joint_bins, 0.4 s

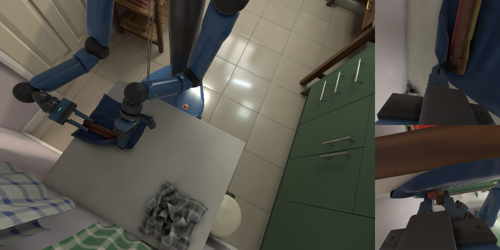R joints 10 26 80 65 -107 98, 574 -109 810, -2 88 -47, -100 -3 -1, 29. L joints -24 9 118 -16 -84 -71, 578 64 829, 71 -1 -71, -71 0 -71, 3. Torso joints 515. Base. Camera 606 305 1521, -30 -6 -95, -44 89 8

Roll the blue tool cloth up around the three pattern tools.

130 118 139 127 133 133 69 127 128 128 127 128 129 0 128 128 128 128
